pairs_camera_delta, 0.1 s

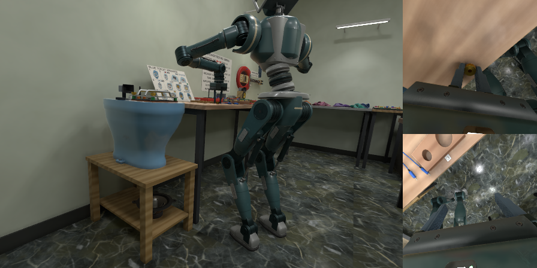R 493 -442 1558, -5 98 17, 86 -5 51, 110. L 107 -213 1330, -5 98 18, 99 7 -11, 25. Base. Camera 846, 5 -98 -18

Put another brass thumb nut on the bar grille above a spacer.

R: position x=+0 y=+0 z=+0 rotation rx=+0.0 ry=-0.1 rz=+0.0 | L: position x=-1 y=-32 z=-6 rotation rx=+0.2 ry=-2.9 rz=-0.5 grip=-16 | base forward=+0 left=+0 turn_left=+0.0
